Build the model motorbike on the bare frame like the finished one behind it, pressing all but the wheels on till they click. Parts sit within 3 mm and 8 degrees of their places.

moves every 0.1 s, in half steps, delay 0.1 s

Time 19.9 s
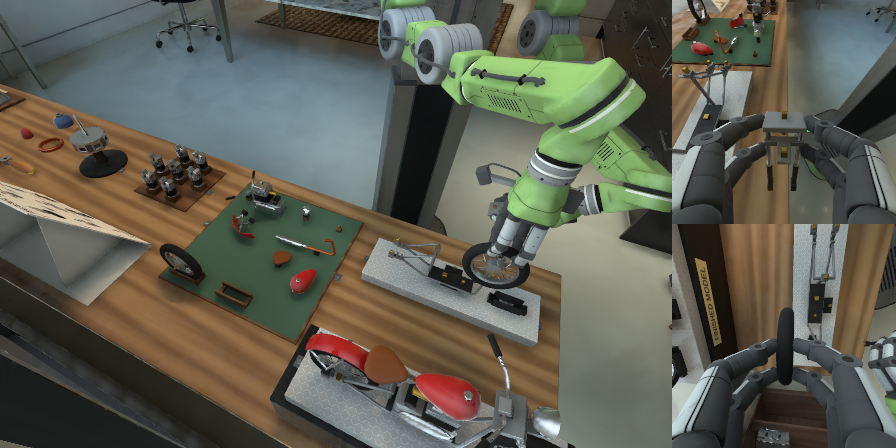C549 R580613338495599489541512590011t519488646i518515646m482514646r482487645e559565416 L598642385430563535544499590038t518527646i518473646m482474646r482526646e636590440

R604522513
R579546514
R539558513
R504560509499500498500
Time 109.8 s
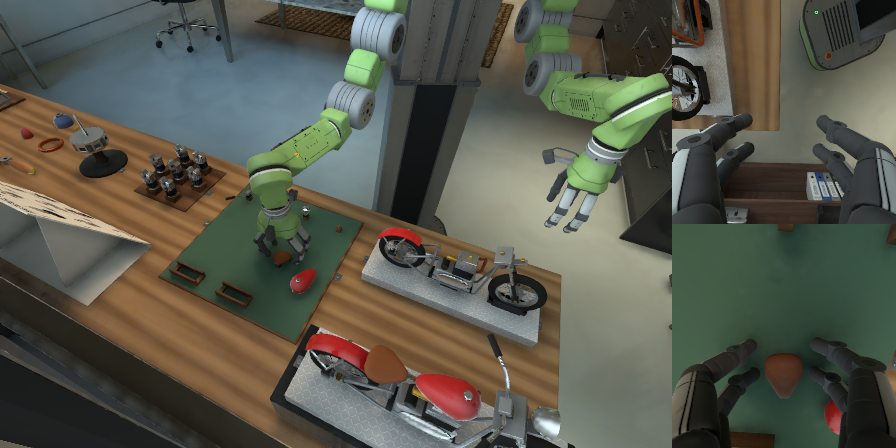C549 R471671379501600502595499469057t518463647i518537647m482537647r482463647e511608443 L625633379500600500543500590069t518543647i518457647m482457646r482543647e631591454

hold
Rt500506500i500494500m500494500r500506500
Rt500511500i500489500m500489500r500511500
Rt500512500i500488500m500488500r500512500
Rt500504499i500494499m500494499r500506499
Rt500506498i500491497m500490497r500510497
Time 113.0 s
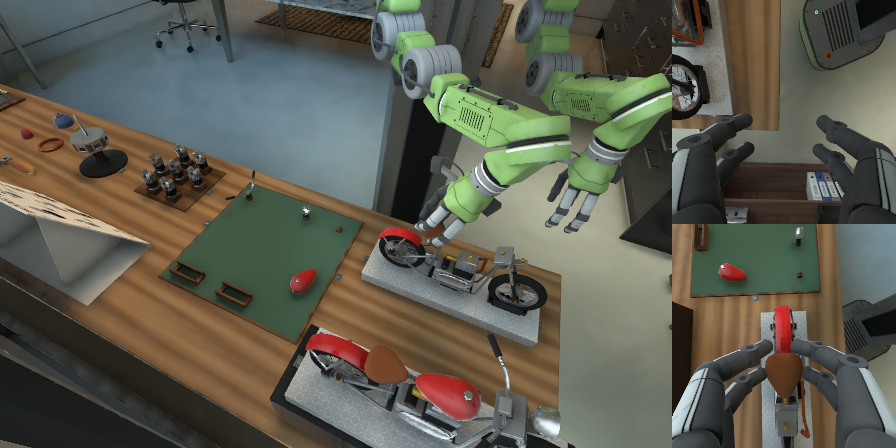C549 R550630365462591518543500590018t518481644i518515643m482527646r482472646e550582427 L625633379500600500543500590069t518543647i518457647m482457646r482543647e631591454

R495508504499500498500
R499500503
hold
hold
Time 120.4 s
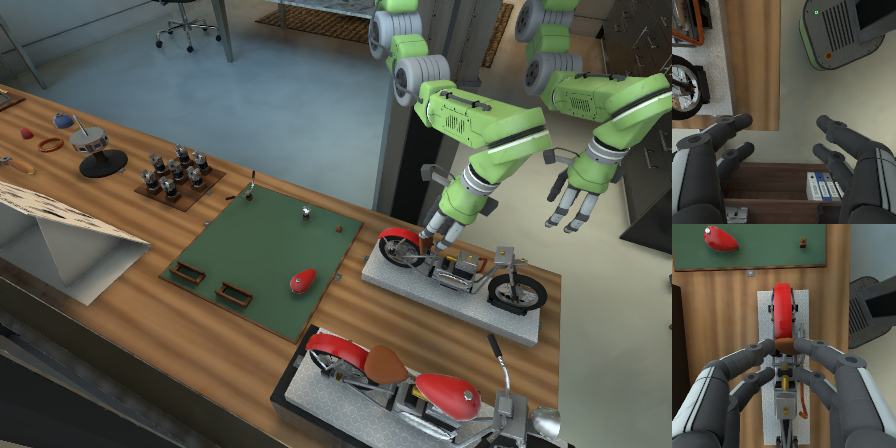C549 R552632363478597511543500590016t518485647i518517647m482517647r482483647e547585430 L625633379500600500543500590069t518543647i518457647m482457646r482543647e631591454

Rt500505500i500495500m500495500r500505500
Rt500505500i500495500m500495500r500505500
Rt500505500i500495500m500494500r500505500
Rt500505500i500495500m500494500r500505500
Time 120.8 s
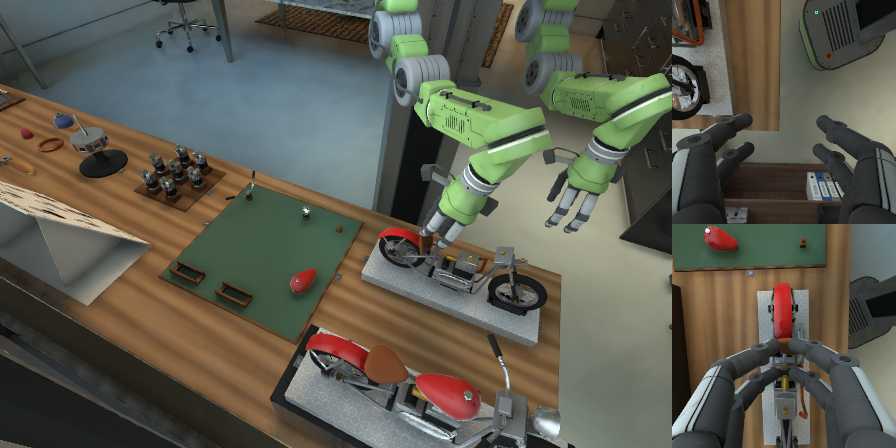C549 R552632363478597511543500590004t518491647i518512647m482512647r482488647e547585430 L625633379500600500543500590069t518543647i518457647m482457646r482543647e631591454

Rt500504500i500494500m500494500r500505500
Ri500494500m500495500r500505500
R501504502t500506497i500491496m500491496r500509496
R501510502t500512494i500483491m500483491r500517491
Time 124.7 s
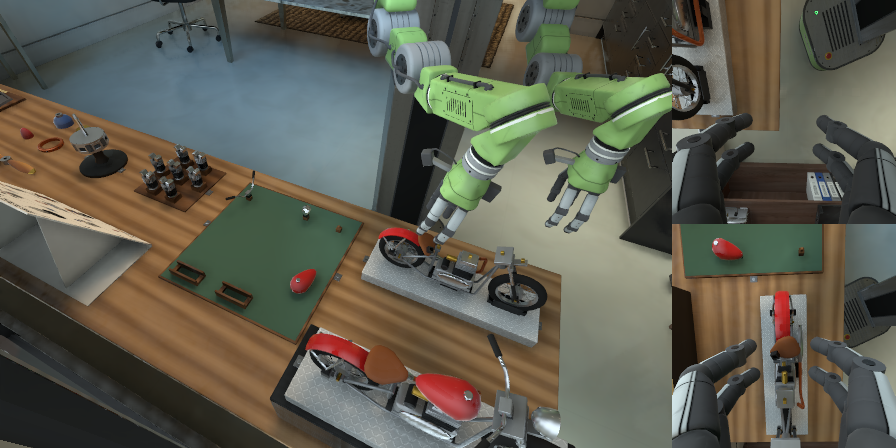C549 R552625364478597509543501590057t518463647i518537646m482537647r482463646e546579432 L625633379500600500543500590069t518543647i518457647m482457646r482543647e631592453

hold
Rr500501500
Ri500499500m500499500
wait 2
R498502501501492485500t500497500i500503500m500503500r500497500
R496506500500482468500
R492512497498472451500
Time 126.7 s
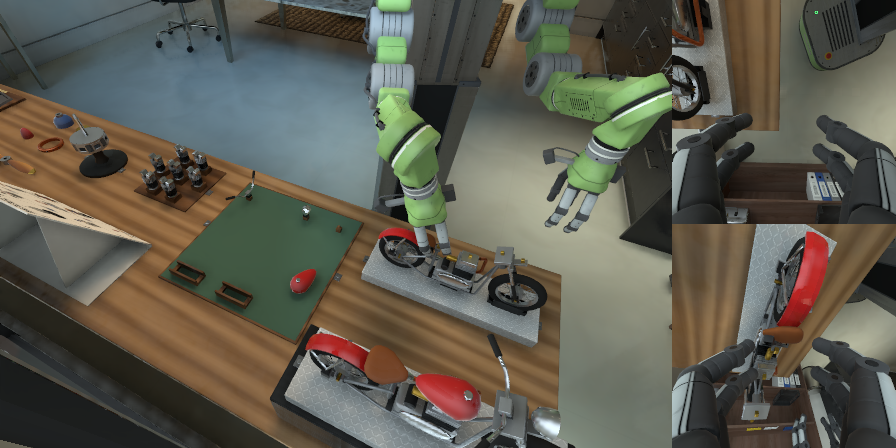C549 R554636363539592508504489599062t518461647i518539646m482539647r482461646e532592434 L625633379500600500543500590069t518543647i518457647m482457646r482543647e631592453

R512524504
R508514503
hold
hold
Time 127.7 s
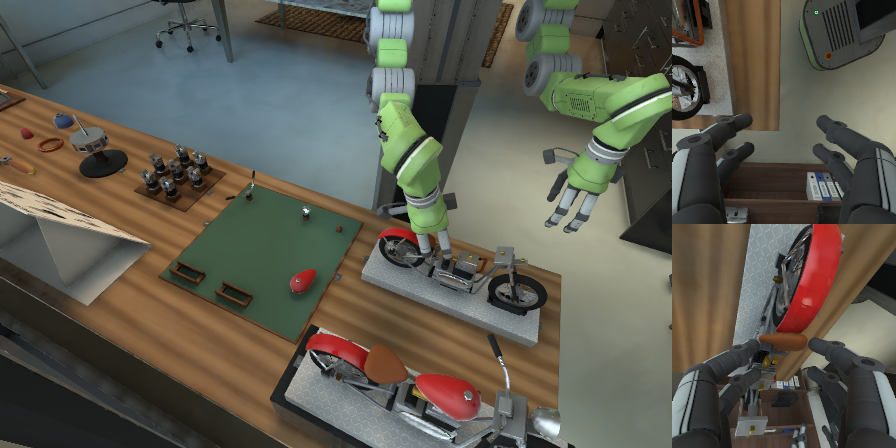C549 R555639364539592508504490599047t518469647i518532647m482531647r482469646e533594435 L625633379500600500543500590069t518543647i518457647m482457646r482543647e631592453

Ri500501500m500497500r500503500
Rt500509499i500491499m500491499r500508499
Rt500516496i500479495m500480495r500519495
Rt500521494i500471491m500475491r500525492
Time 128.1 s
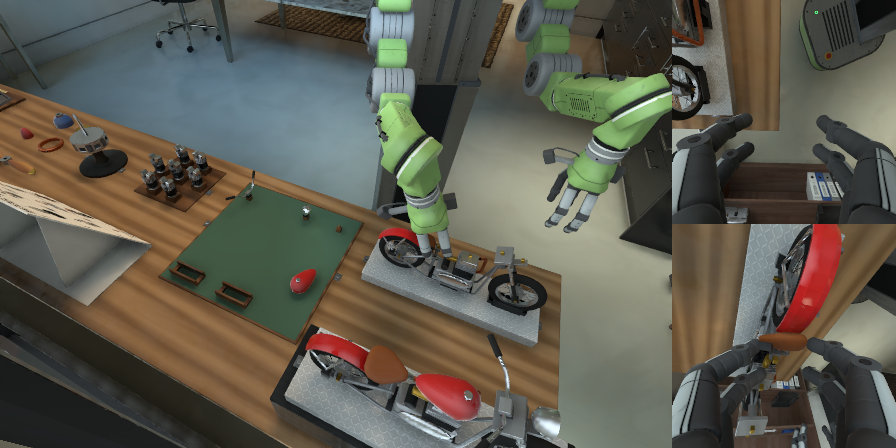C549 R555639364539592508504490599046t518470647i518532647m482525646r482475646e533594435 L625633379500600500543500590069t518543647i518457647m482457646r482543647e631592453

Rr500519493
Ri500474492m500492497r500509497
Rt500514497i500480495m500504503r500496503
Rt500511497i500484496m500508504r500492504
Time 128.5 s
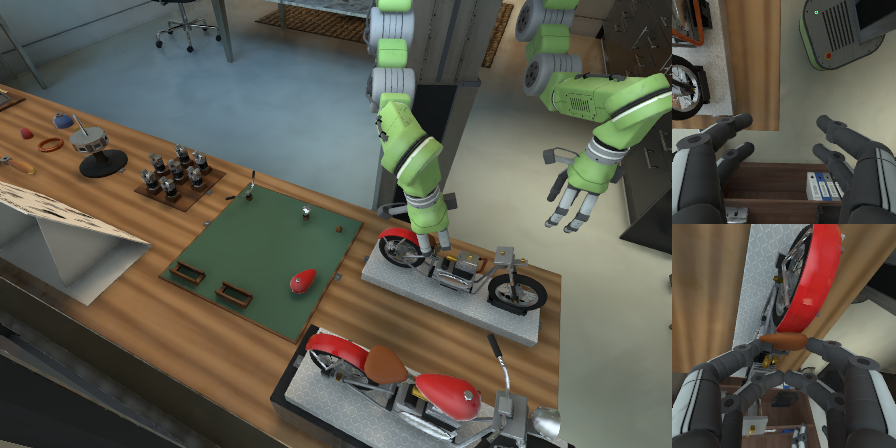C549 R555639364539592508504490599044t518471647i518531647m482506640r482493640e533594435 L625633379500600500543500590069t518543647i518457647m482457646r482543647e631592453

Rt500508499i500489498m500512505r500488505
R500494504t500507499i500491499m500511504r500489504
R498488505t500506499i500492499m500508502r500492502
R495484504t500505499i500493499m500506501r500495501
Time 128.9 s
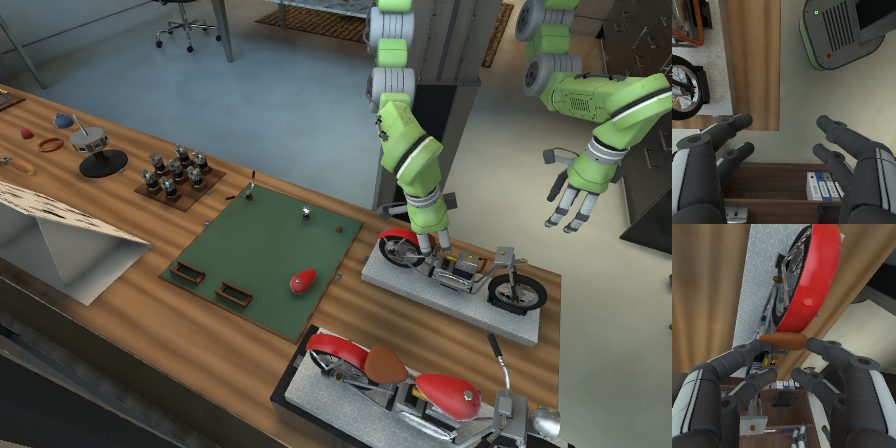C549 R555639364539592508504490599045t518471647i518532647m482518645r482481645e533594435 L625633379500600500543500590069t518543647i518457647m482457646r482543647e631592453

R495482504r500496501
R496478506t500504499i500494499m500503501
R494474507t500505499i500492499m500501501r500499500
R492476507t500507499i500489498m500498500r500502499
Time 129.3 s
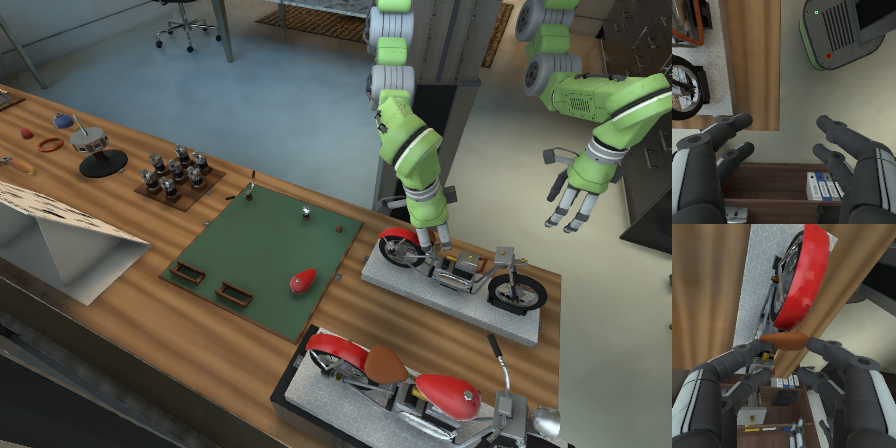C549 R554635365539592508504490599046t518470647i518532647m482523646r482477646e532592436 L625633379500600500543500590069t518543647i518457647m482457646r482543647e631592453

R494478507t500508498i500488497m500495498r500504498
R498484505m500496499
Rt500507499i500490498m500499500r500501500
Rt500506499i500491499m500502501r500498501
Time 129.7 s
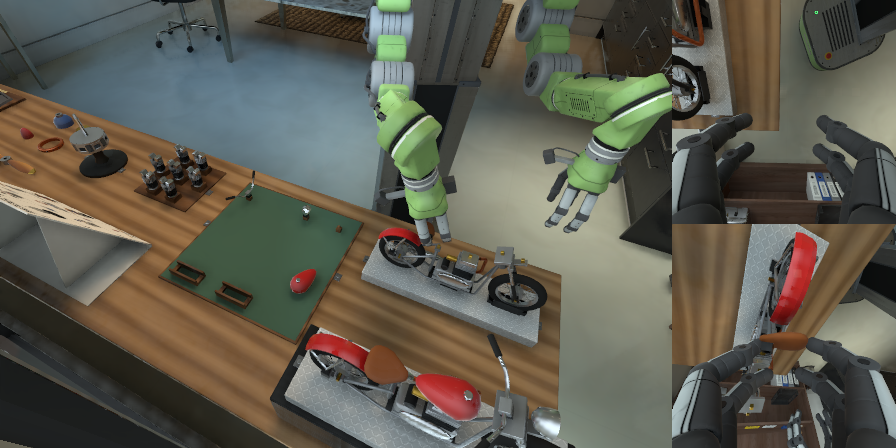C549 R553631365539592508504490599045t518471647i518532647m482519645r482480645e532590436 L625633379500600500543500590069t518543647i518457647m482457646r482543647e631592453

Ri500492499
Rt500505499i500493499m500503501r500497501
Rt500504499
R496496495494498507500i500494499m500503500r500497500 Lt500495500i500505500m500505500r500495500
R493492483484494519500r500498500
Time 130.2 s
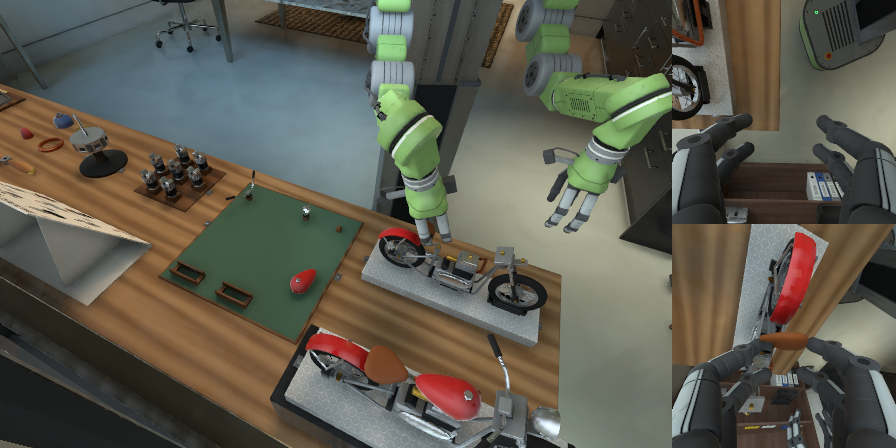C549 R553631365537593507504491600046t518470647i518532647m482523646r482477646e532590436 L625633379500600500543500590068t518542647i518458647m482458646r482542647e631592453

R489486472473488530500i500493499m500501500r500499500 Lt500495500i500505500m500505500r500495500
R485478463466486539500t500508498i500488497m500495499r500505499 Lt500495499i500507499m500507499r500493499
R485468456463488542500t500511497i500483496m500490497r500510497 Lt500486497i500520496m500520496r500480496
R484460453461488543500t500512497i500481495m500489497r500511497 Lt500499500i500499500m500500501r500500501
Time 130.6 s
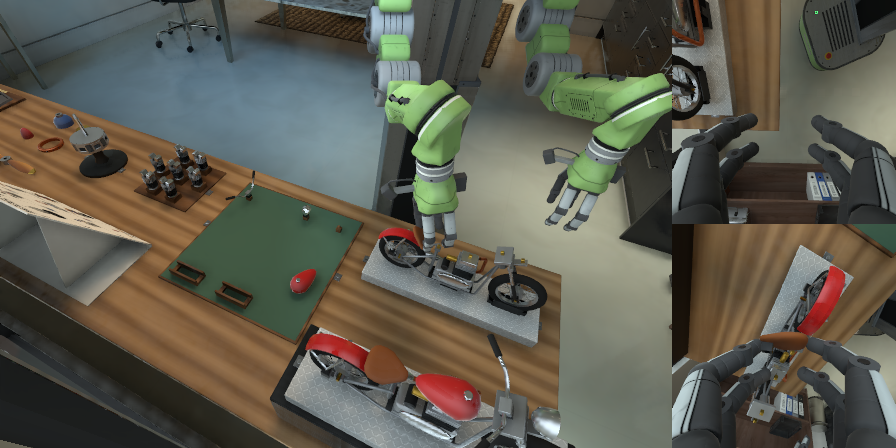C549 R549627356512598486494514599045t518471647i518532647m482520645r482480645e537591437 L625633379500600500543500590049t518533646i518468646m482468645r482532646e631592453

R479458452461488543500t500511497i500484496m500495498r500506498 Lt500504501i500495501m500495501r500505501
R477456451464490544500t500508498i500487497m500502501r500498501
R476454449464492544500t500507499i500490498m500506502r500494502 Lt500503500
R473454448464494546500t501505499i500491498m500507502r500493502
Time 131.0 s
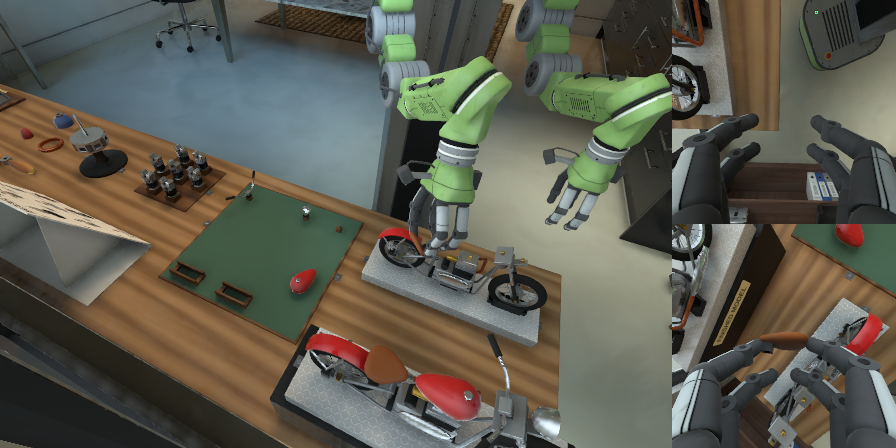C549 R543617344483590460477536590044t518471647i518532647m482517644r482483644e542592439 L625633379500600500543500590057t518537647i518464647m482464646r482536647e631592453

R471458449465496548500i500492498r500494501
R470458450468498549500t500505499i500493499m500504501r500496501
R466462451468498549500
R464464452468498551500t500508498i500488497m500497499r500503499
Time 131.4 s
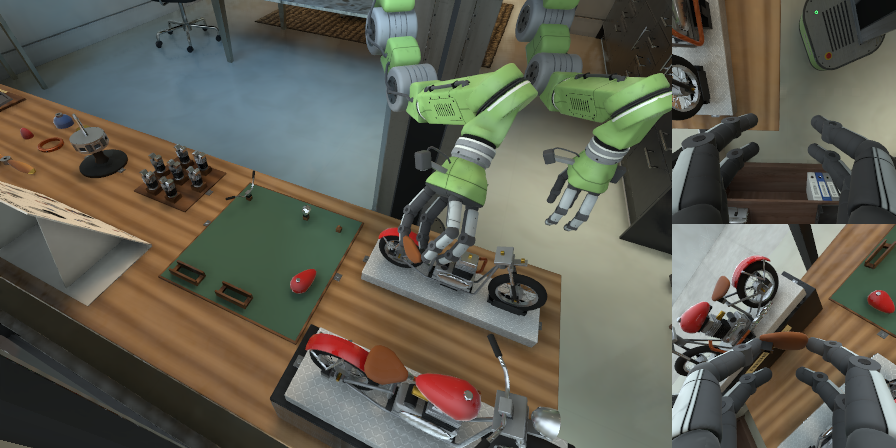C549 R536607331455566440460546579045t518470647i518532647m482522646r482477646e545594439 L625633379500600500543500590057t518537646i518463647m482463646r482537647e631592453

R465466456471498552500t500509498i500485497m500494499r500506499
R468468457471498552500
R471470460471498552500i500486497m500497499
R475470463471496552500t500508498i500489498m500501500r500499500
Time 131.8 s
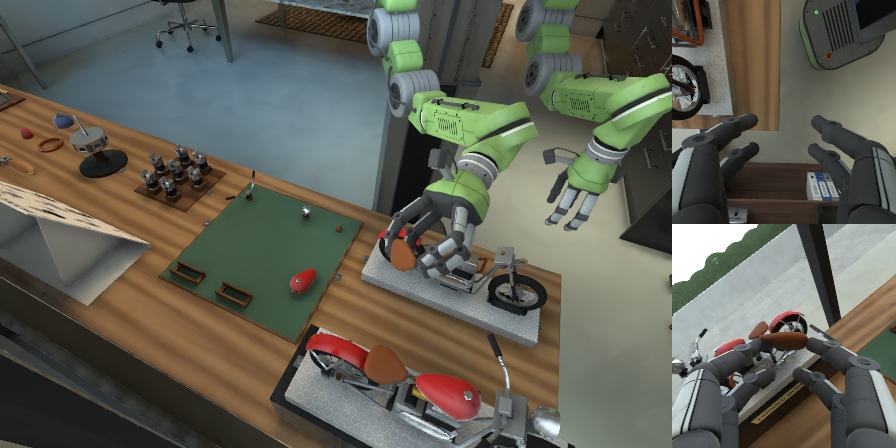C549 R529599321437531428442543569044t518471647i518531647m482517645r482483645e546598438 L625633379500600500543500590057t518537646i518463647m482463646r482537647e631592453

R475472465471492552500t500506499i500491499m500504501r500496501
R479474468470490550500t500505499i500492499m500505501r500495501
R483474472472486550500i500493499m500505501r500495501
R484476476475484551500t500504499
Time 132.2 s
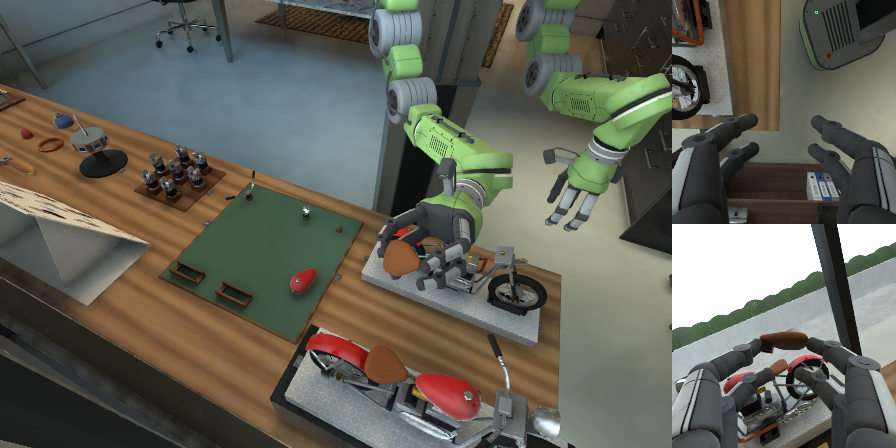C549 R525591313439490421423530556045t518471647i518532647m482521645r482479645e544602437 L625633379500600500543500590057t518537646i518463647m482463646r482537647e631592453

R485476482474480549500t500505499
R486478486476476548500t500507498i500488497m500497499r500503499
R487478494478472547500t500510498i500484496m500493498r500507498
R489478504480470547500t500511498i500483496m500491498r500509498
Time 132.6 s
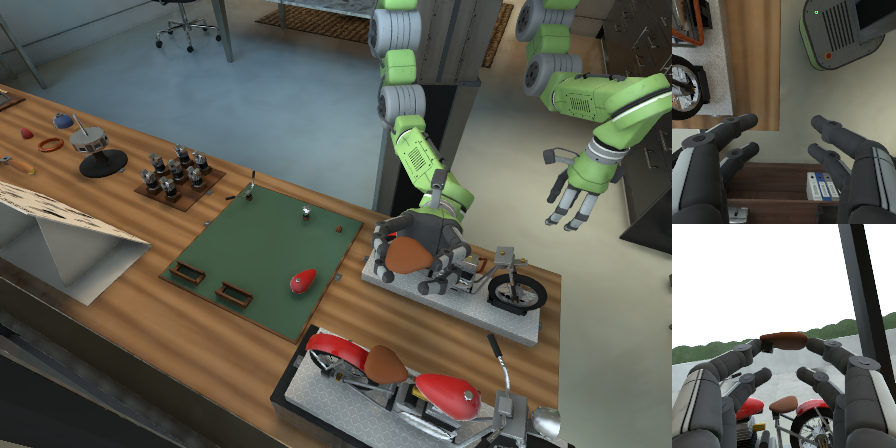C549 R523585309463457418408508538044t518471647i518531647m482520645r482480645e539606438 L625633379500600500543500590057t518537646i518463647m482463646r482537647e631592454

R494480513483466545500t500511497m500494498r500506498 L489494498501498502500
R497484520486464542500t500509498i500486497m500499500r500501500 L470486490500494506500
R503492529491464542500t500507498i500490498m500505501r500495501 L452474480499488513500
R510502537495462543500t500505499i500491498m500507502r500493502 L433462472499478524500
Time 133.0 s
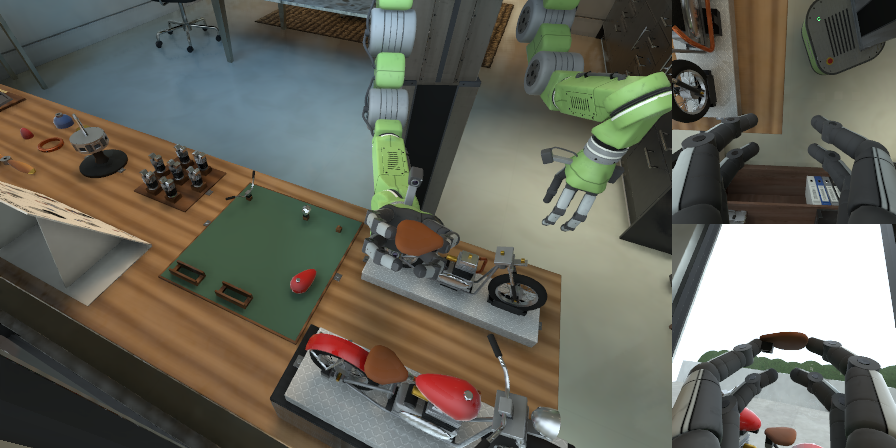C549 R525581313500443418403479515044t518471647i518531647m482516644r482484644e531609441 L619630376495600499539502592057t518537646i518463647m482463646r482537647e630589451

R516514547500460543500i500493499m500507502r500493502 L419454467500470534500
R524530555505460545500t500505499 L409448465500466539500
R528544562507464545500t500507499i500490498m500499500r500501500 L404444464503466540500
R528554566505468541500t500509498i500486497m500495499r500505499 L403440465504468539500e490480469
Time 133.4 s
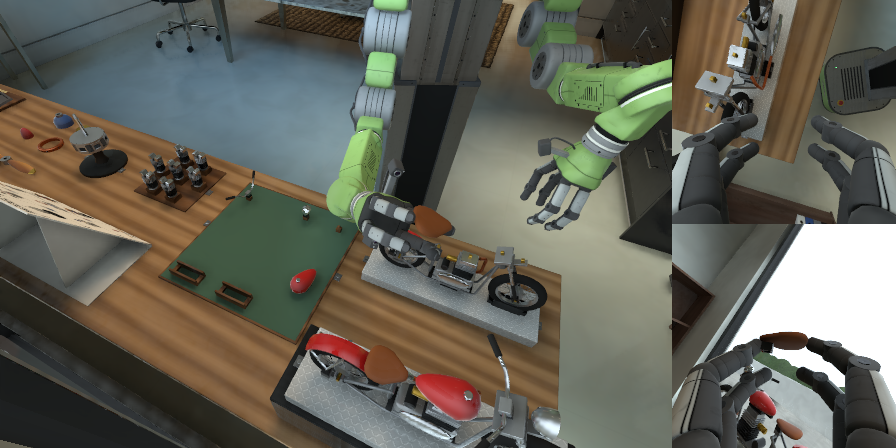C549 R531588324540452422415449488045t518470647i518532647m482522646r482478646e526611447 L599620368470595497514508599057t518537646i518463647m482463646r482537647e628582444

R529558570504470537500t500510498i500485497m500494498r500506498 L403438467504468539500e488484470
R533558573498474533500t500508498i500487497m500497499r500503499 L404438469507470540500e487484473
R534552575492480529500t500507498i500490498m500501500r500499500e498510511 L407436470509472539500e487486471
R533548573488482524500t500506499i500491498m500504501r500496501 L407436472511472539500
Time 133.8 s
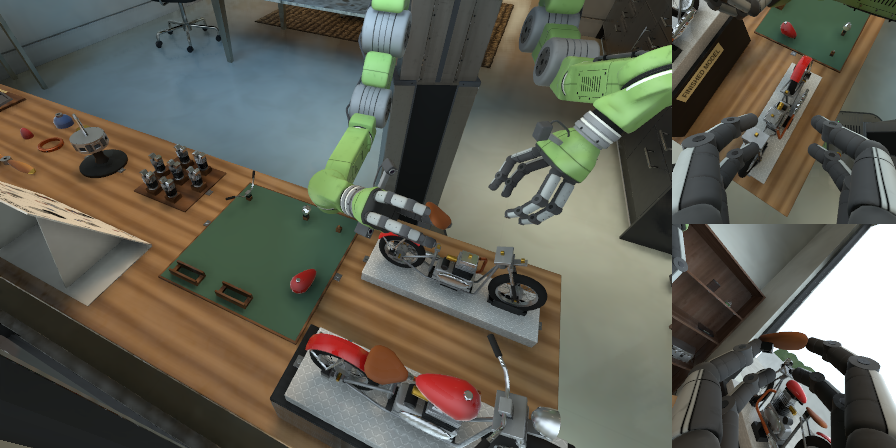C549 R538600339563464432434429475044t518471647i518531647m482517644r482482644e525614454 L577606361446584492490502599057t518537646i518463647m482463646r482537647e625578438

R530538566486486518500t500505499i500493498m500505501r500495501 L413438474513474538500
R523528553487490511500i500493499m500505501r500495501 L423446479512478536500
R515516537490492506500t500506499i500492499m500502501r500499501 L440464483508484527500
R507506519t500509498i500487497m500496499r500504499 L458496491503492514500
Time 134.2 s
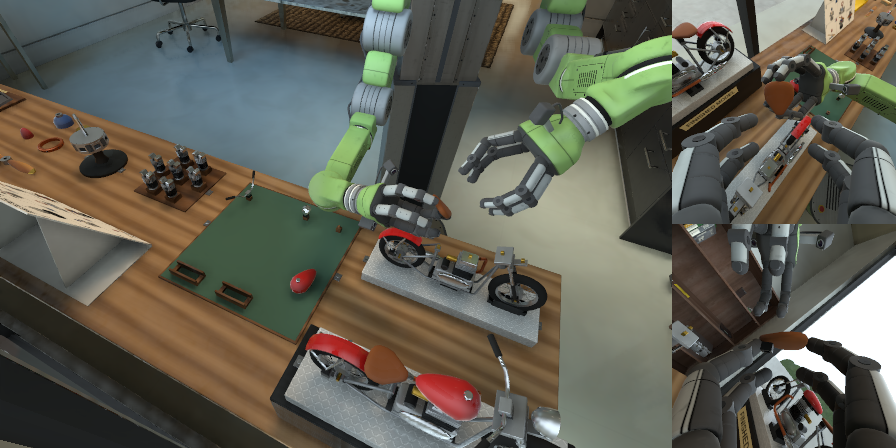C549 R543607350572465440443421478045t518470647i518532647m482522645r482477646e526615459 L559595355429570489475489596057t518537646i518463647m482463646r482537647e622576433

Rt500512497i500482496m500491497r500509497 L473512496
Rt500511497i500484496m500492498r500507498
Rt500509498i500487497m500498500r500502500 L499500503
Rt500507499i500489498m500504502r500496502
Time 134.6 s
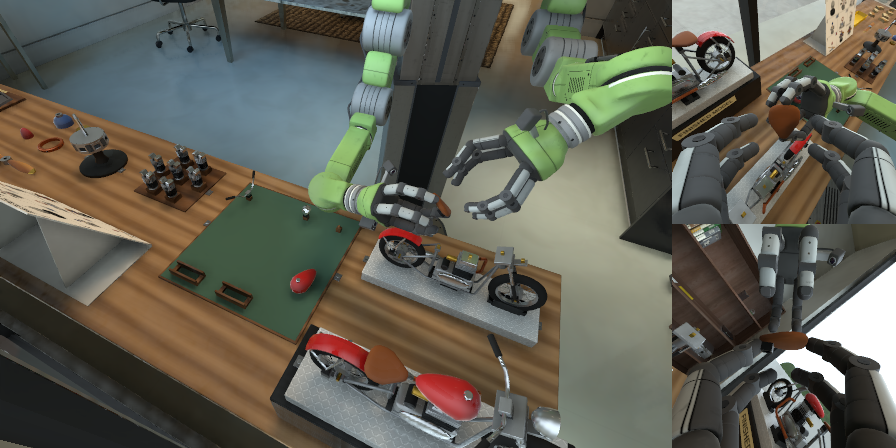C549 R543607351572465440443421477044t518471647i518531647m482515644r482484644e526615459 L555597354428568489474488596057t518537646i518463647m482463646r482537647e620577433

Rt500506499i500491499m500506502r500494502
Rt500505499i500492499m500506501r500494501
Ri500493499m500505501
R503498501t500504499i501494499r500497501
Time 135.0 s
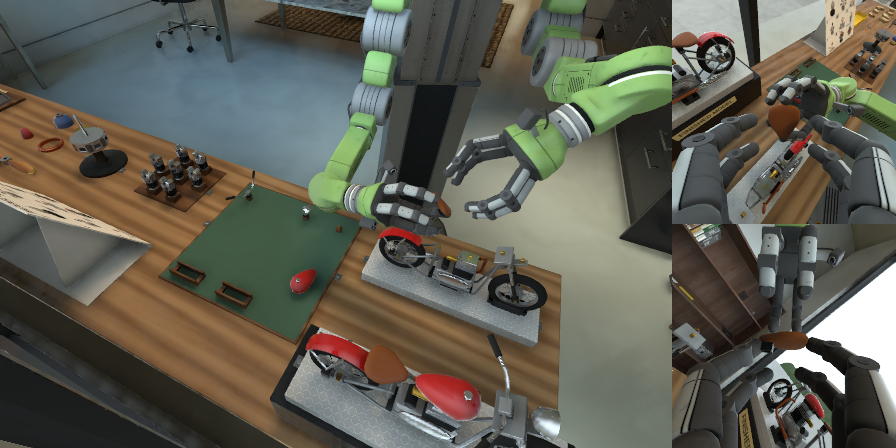C549 R543607351572465440443421477045t518470647i518532647m482522646r482478645e526615459 L555596355428568488474489596057t518537646i518463647m482463646r482537647e620577433

Rt500505499i501493499
R503498503t500507499i501490498m500498500r500502500
Rt500508498i501488497m500496498r500504498
hold
Rt500506499i501491498m500500499r500500499 L501500502
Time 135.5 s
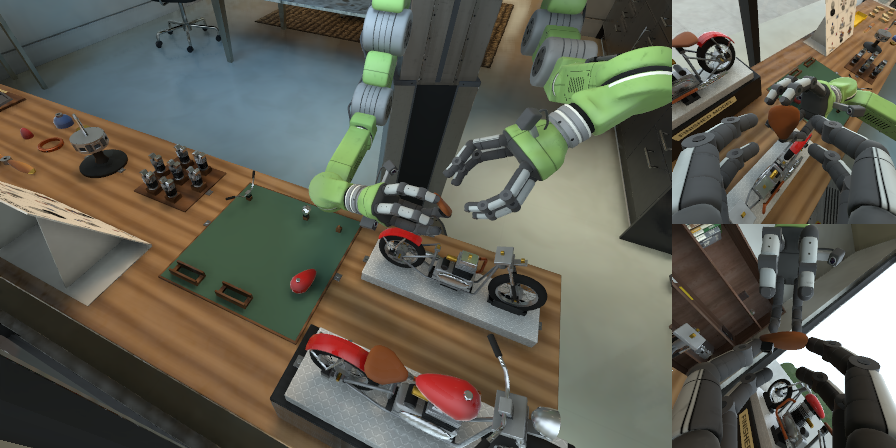C549 R544607351572465440443421477044t518471647i518531647m482519645r482480645e526615459 L555596355428568488474489596057t518537646i518463647m482463646r482537647e620577433

Ri501492499m500502501r500498501 L494508502498498501500
Rt500507499i501490498m500501501r500499501 L484516502494496502500
Rt500508498i501489498m500498500r500501500 L479520502
Rt500507498i501490498m500499500 L477520501496498501500
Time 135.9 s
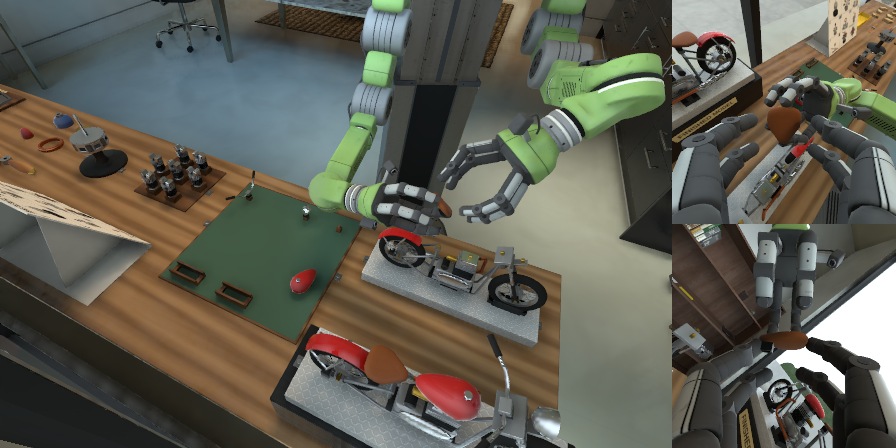C549 R544607351572465440443421477045t518471647i518531647m482520645r482479645e526615459 L552600354427567486472490596057t518537646i518463647m482463646r482537647e620579435

Rt500506498i501491498m500501500r500499500 L480518499
Rt500505499i501492499m500503501r500498501 L489512498
Ri501492499m500502501 L496504500
Rt500508498i501488497m500497499r500502499
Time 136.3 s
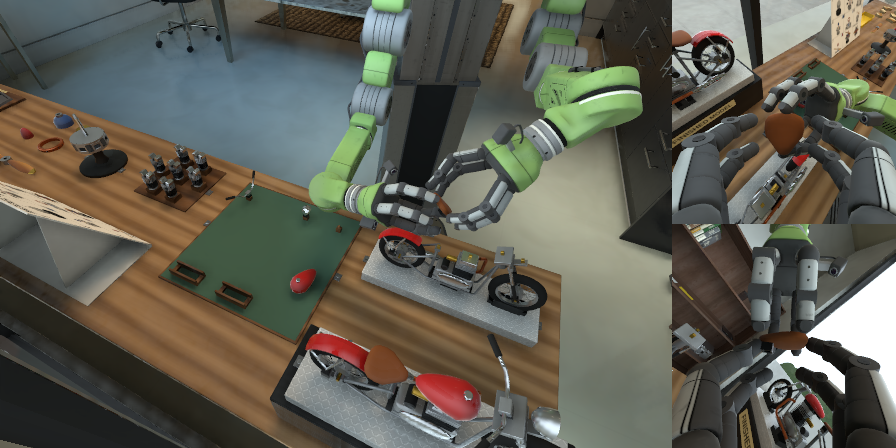C549 R544607351572465440443421477045t518470647i518532647m482522646r482478646e526615459 L549603353427567485472491596057t518537646i518463647m482463646r482537647e618580434

Rt500509498i501486497m500495499r500505499 L501498504
Ri501487497m500496499r500504499
Ri501488498m500499500r500501500 Lt500498500i500502500m500502500r500498500
Rt500507499i501490498m500502501r500498501 Lt500492500i500508500m500508500r500492500
Rt500506499i501492498m500504501r500496501 Lt500488500i500512500m500512500r500488500
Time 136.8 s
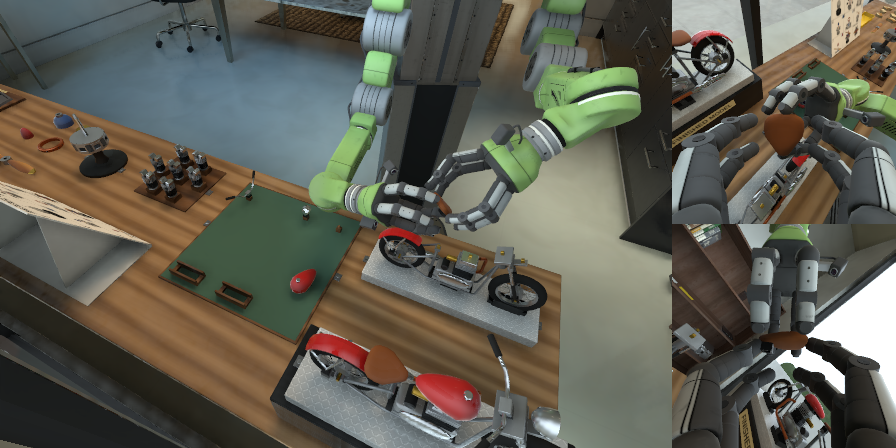C549 R544607351572465440443421477044t518471647i518531647m482518645r482482645e526615459 L549603354427567485472491596056t518536646i518464647m482464646r482536647e618580435

Rt500505499i501493499m500504501r500496501 Lt500488500i500512500m500512500r500488500
Rt500505499i501494499m500504501r500496501 Lt500488500i500512500m500512500r500488500
Rt500504499i501494499 Lt500501500i500500499m500512500r500488500
Rt500505499i501492499m500501500r500499500 Lt500495498i500509497m500504498r500495498
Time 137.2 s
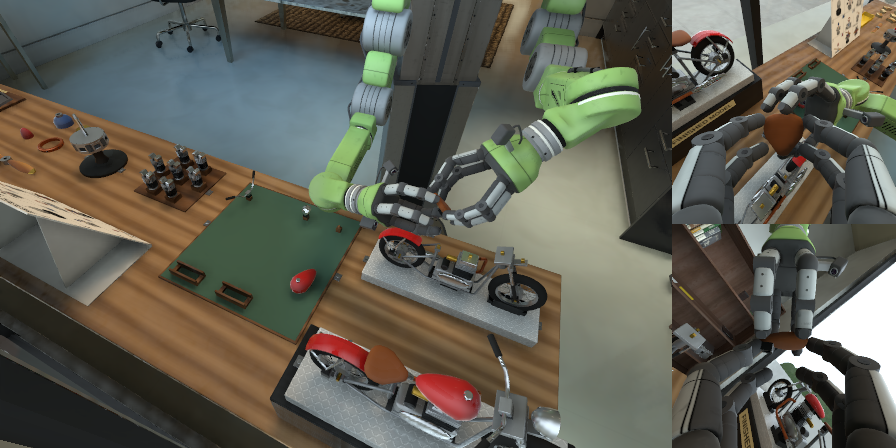C549 R544607351572465440443421477045t518470647i518532647m482522646r482477646e526615459 L549603354427567485472491596039t518527648i518472648m482478647r482522647e618580435

Rt500506499i501490498m500498499r500502499 Lt500490496i500517494m500508496r500491496
Rt500507499i501489498m500497499r500503499 Lt500486496i500520494m500510495r500490495
Rt500508498i501489497m500497499r500503499 Lt500489497i500516496m500506498r500494497
Ri501489497 Lt500489497r500495498
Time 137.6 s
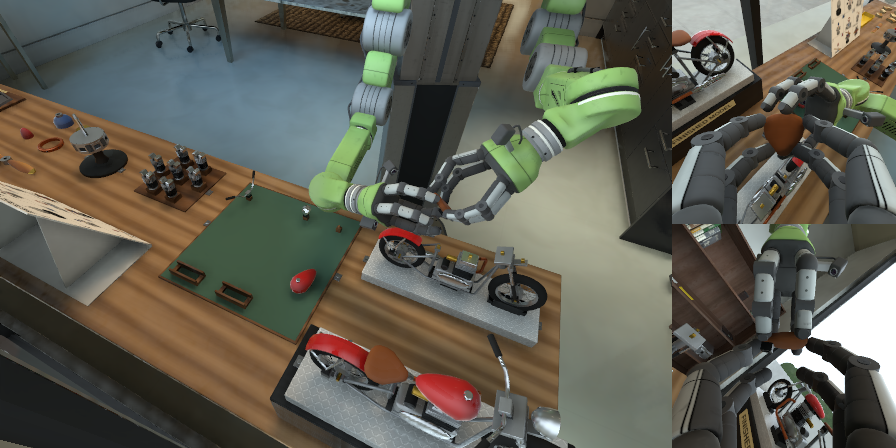C549 R544607351572465440443421477045t518470647i518531647m482520645r482479645e526615459 L549603354427567485472491596038t518527647i518473646m482483645r482517645e618580434

Rt500507498i501491498m500500499r500501500 Lm500504499
Rt500506499i501492499m500501501r500499501
Rt500505499i501493499m500501500r500499500
Rt500502500i500497500
Rt500499500i500500499
Rt500499500i500501500m500501500r500499500
Rt500498500i500502500m500502500r500498500
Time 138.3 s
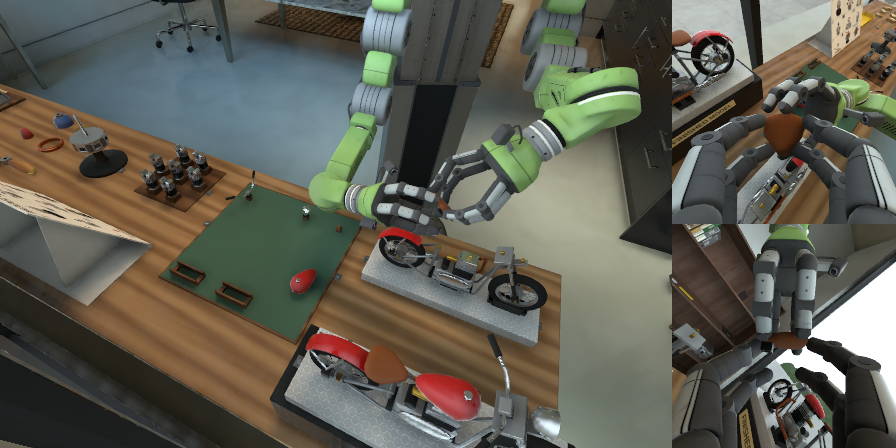C549 R544607351572465440443421477048t518469647i518533647m482521645r482478645e526615459 L549603354427567485472491596038t518527647i518473646m482482645r482517645e618580435

Rt500498500i500502500m500503500r500497500
Rt500495500i500505500m500507501r500493501
Rt500492500i500508500m500515501r500486501
Rt500495499i500506500m500514501r500487501
Ri500502500m500511501r500490501
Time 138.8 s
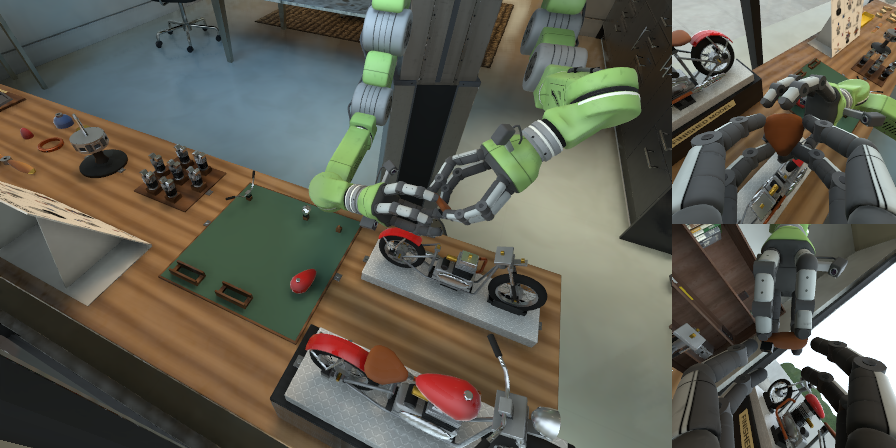C549 R544607351572465440443421477062t518462647i518540647m482533646r482467646e526615459 L549603354427567485472491596038t518527647i518473646m482482645r482517645e618580434

Ri500499500
Rr500497500
Lr500496499
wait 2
R486506514t500504500i500496500m500497500r500504500
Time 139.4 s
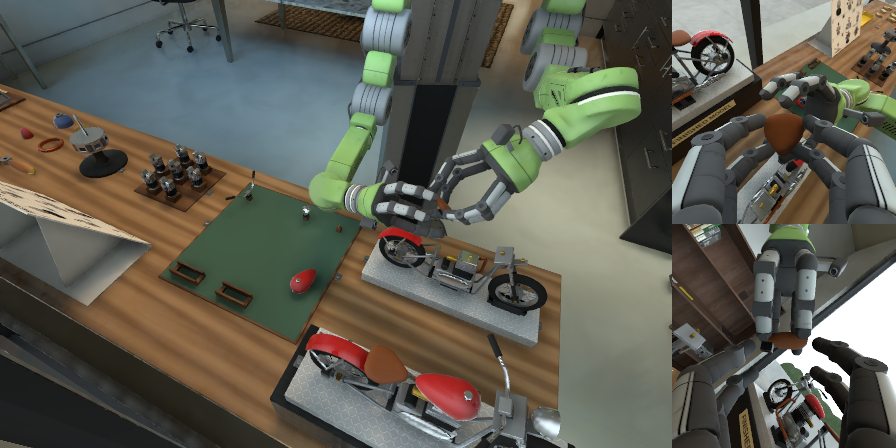C549 R544607351572465440443421477061t518462646i518539647m482538647r482462646e526615459 L549603354427567485472491596038t518527647i518473646m482482645r482518645e618580434

R472512526t500505500i500493499m500493499r500507499
R465516531502500499500t500502500i500498500m500498500r500502500
R458514525504500494500t500504499i500494499m500494499r500506499
R443506507516504481500t500500501i500501500m500501500r500499500
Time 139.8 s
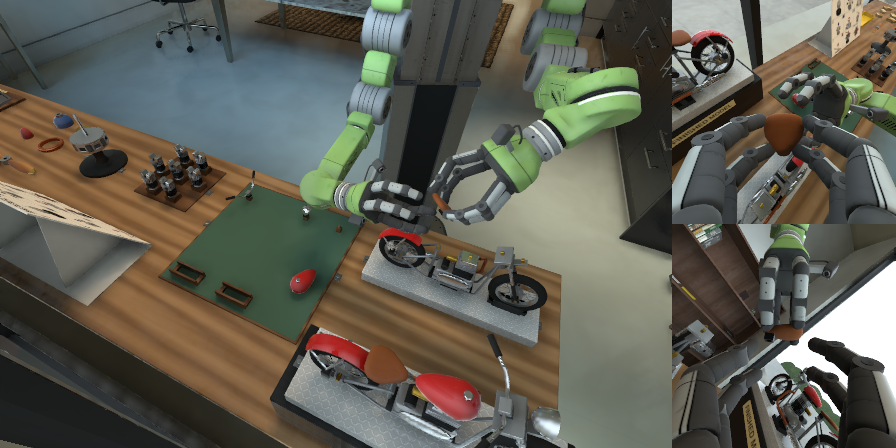C549 R536611356571465440442422476052t518466646i518534647m482534646r482466646e525616461 L549603354427567485472491596038t518527647i518473646m482482645r482518645e618580435

R425498489529506465500 Lt500488496i500516495m500504499r500496499
R413496480537506451500t500499501r500498501
R406496479536508445500
R404498479533510442500
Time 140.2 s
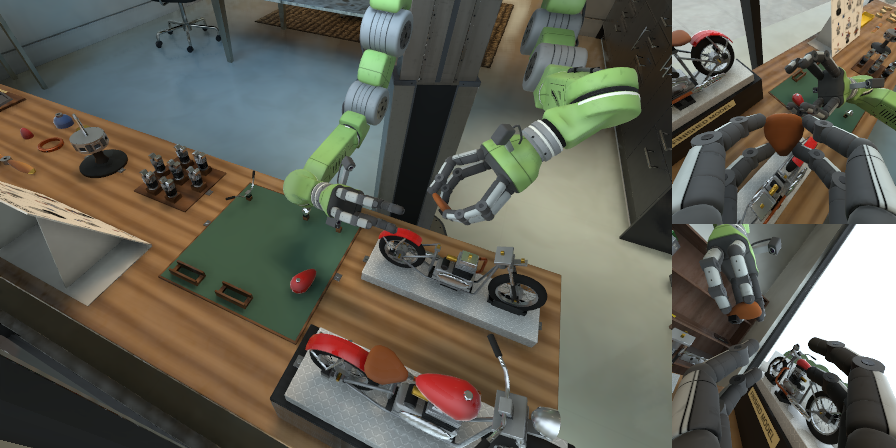C549 R517610352556460427419453463053t518466647i518535646m482534646r482465646e522615460 L549603354427567485472491596038t518527646i518473646m482482645r482518645e618580434

R408498478529510437500
R414498478524510435500
R420500476519512433500
R423502472514514430500
